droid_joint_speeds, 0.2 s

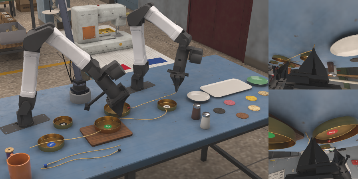R joints 59 11 122 11 86 -5, 255 46 18, 23 54 -81, -91 41 1, 2. L joints -34 -7 130 61 66 -97, 251 394 35, 17 -38 -91, 88 48 -3, 0. Camera 1367 -749 782, -71 56 -43, 61 79 1

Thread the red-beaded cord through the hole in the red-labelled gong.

[0.07, -0.08, 0.10, -0.05, 0.27, 0.33, 1.00, 0.00, -0.11, 0.09, -0.01, -0.03, 0.13, 1.00]
